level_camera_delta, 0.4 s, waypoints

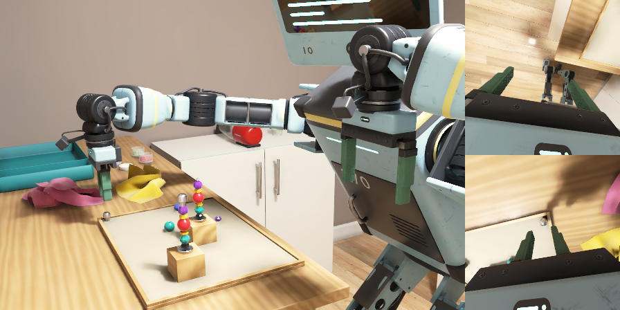R -321 364 1073, 1 100 -1, -43 1 90, 35. L 216 234 696, 0 100 1, -44 -1 90, 110. Base. Camera 445, -1 25 97, 100 3 0

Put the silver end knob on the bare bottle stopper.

R496552502500500501500 L500500500 B500500500
